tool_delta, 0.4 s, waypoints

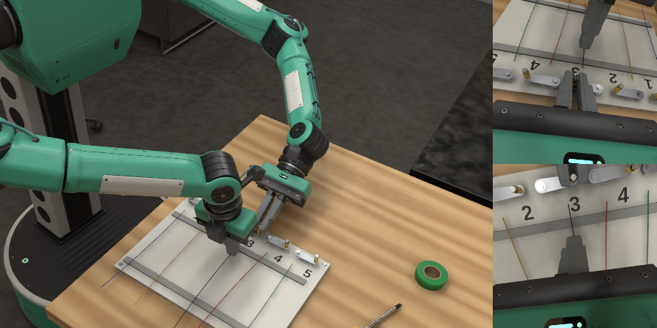R 8 848 720, 14 99 9, 84 -7 -54, 0. L 64 847 786, -47 50 -73, -84 0 54, 8. Camera 883, 3 66 75, 100 -4 0

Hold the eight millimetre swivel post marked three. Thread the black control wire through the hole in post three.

R512510505496501500500 L501500500500500500492
